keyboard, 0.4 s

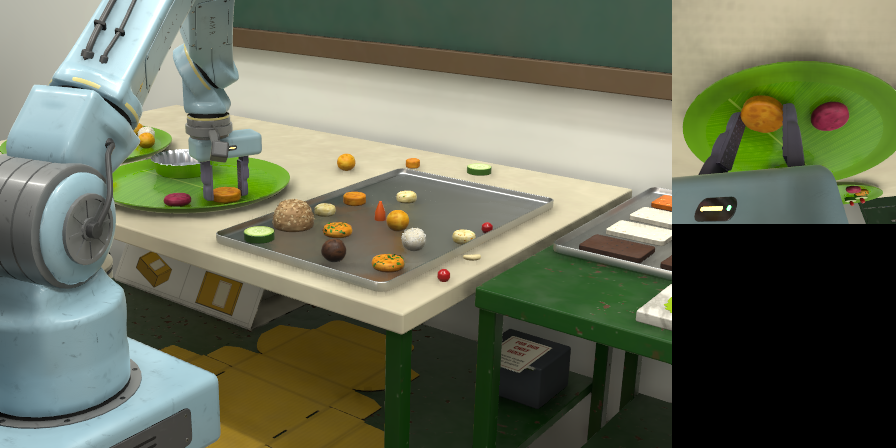R -190 412 1385, 0 100 0, -88 0 -48, 45. Camera 435, 0 32 95, 100 0 0

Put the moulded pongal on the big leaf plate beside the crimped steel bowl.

> a1 f1 z6
